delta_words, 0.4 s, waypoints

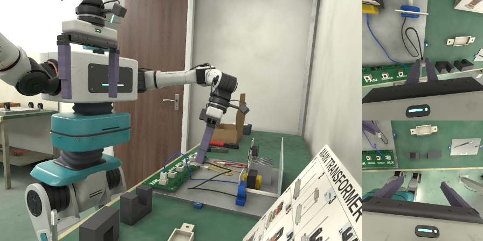R -225 33 629, 0 100 0, -53 0 -85, 128. L 71 236 772, -28 95 -16, -17 -21 -96, 20. Base. Camera 364, 1 15 99, 100 -4 0

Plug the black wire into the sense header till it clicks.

R right 0 tipaway 0 L left 16 up 45 away 53 tipnear 19 cw 20 tipright 13 close 20 B500500500
